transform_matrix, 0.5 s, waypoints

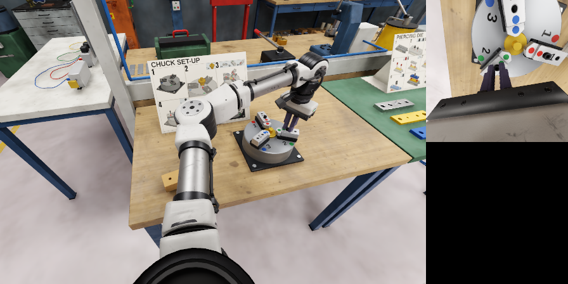R 682 -412 123, 0 -1 -100, 88 47 0, 11. Base. Head -14 46. Camera 248 -19 576, 68 -17 -72, -24 -97 0
matrix: -0.470 0.883 0.004 0.682 0.883 0.470 -0.008 -0.412 -0.009 0.000 -1.000 0.123; gripper: 0.011
base: 0.000 0.000 0.000
head: -0.243 0.802

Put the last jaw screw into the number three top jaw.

matrix: -0.467 0.884 0.004 0.682 0.884 0.467 -0.008 -0.412 -0.009 0.000 -1.000 0.127; gripper: 0.024
base: 0.000 0.000 0.001
